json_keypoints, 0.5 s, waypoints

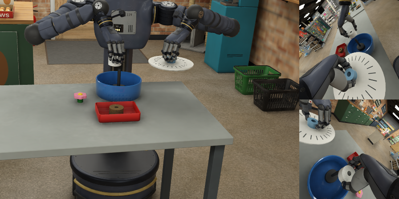R 471 -63 164, -1 0 -100, 87 50 0, 48, tips 15 15 124, 21 78 126, 3 78 126, -12 72 122, -28 73 109. L 445 183 164, 0 0 -100, -50 87 0, 32, tips 15 -23 124, 20 -70 125, 5 -70 125, -12 -65 122, -28 -66 109. Base. Camera 2189 -208 692, -91 16 -38, 15 99 7
{"right": {"points": [472.1, -62.8, 283.5, 441.8, -79.8, 163.7, 501.0, -45.9, 163.3], "thumb": [15.4, 15.1, 124.3], "index": [21.0, 78.5, 125.7], "middle": [3.4, 78.2, 125.6], "ring": [-12.1, 71.6, 122.0], "little": [-28.0, 73.2, 109.0]}, "left": {"points": [445.1, 183.0, 284.2, 432.3, 205.6, 164.2, 458.4, 160.6, 164.2], "thumb": [15.1, -22.6, 124.4], "index": [20.5, -69.5, 125.0], "middle": [4.7, -69.8, 125.0], "ring": [-12.2, -64.9, 121.6], "little": [-27.5, -66.1, 109.0]}, "base": [0.0, 0.0, 0.000]}

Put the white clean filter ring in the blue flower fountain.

{"right": {"points": [468.3, -41.8, 274.9, 444.3, -55.1, 155.0, 490.9, -28.3, 154.8], "thumb": [15.4, 41.1, 118.3], "index": [20.3, 62.9, 123.4], "middle": [4.3, 67.1, 122.7], "ring": [-12.1, 71.5, 122.1], "little": [-28.0, 73.5, 109.0]}, "left": {"points": [444.8, 182.8, 284.8, 435.7, 199.0, 164.8, 454.5, 166.6, 164.8], "thumb": [16.4, -39.1, 120.3], "index": [20.9, -61.3, 123.0], "middle": [4.2, -62.4, 122.5], "ring": [-12.3, -64.8, 121.6], "little": [-27.5, -66.0, 109.0]}, "base": [0.1, 0.0, 0.000]}
